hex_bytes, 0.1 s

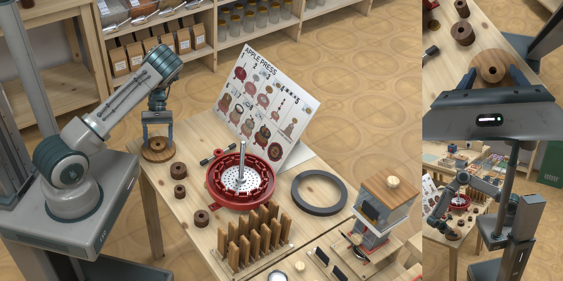R -197 1122 1139, 2 75 -67, -100 0 -3, 76. Base. Camera 1936, 0 70 72, 100 0 0

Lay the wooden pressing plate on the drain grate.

7FA8007FE800800800ABA800800800
